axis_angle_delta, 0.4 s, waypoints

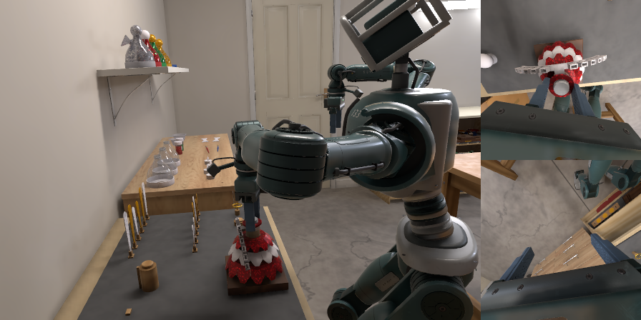R 248 -397 1068, 0 0 -100, 0 100 0, 110. L 322 270 959, -1 -1 -100, 18 -98 1, 42. Base. Camera 25 931 1306, 42 -87 -26, -90 -42 -5

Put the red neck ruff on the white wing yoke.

right position: 0.0 0.0 0.0
left position: 0.1 0.0 0.0; rotation: 0.22 -0.97 0.14 0.1; gripper: 5.7
base: 0.0 0.0 0.0
